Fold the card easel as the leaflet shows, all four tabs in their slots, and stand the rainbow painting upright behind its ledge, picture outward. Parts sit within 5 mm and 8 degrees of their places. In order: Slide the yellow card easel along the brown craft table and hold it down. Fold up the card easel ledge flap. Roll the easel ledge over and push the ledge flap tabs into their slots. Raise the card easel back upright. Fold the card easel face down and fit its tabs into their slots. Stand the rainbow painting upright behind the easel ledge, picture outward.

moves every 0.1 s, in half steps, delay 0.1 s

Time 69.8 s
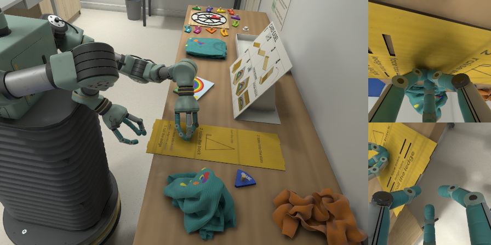C542 R469671422570570491430571509032t500476647i521512647m479512647e453579386 L515669420509578438581530550000t500502644i503493647m494495647e463651500

hold
hold
hold
hold
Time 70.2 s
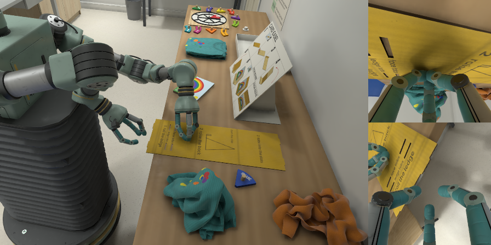C542 R470671422570570491430571509032t500476647i521512647m479512647e453580385 L515669420509577437581530550000t500501643i502492646m493495648e463651500

L488528500
L481524500
L478528501
R498498499502500501500 L479534499
L481536500
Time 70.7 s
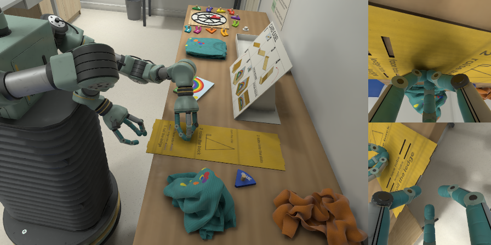C542 R470672421570571491430571509032t500476647i521512647m479512647e453580385 L515669420511577438581530550000t500502644i503493647m493495648e463652501

hold
hold
R498498499
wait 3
L481534500
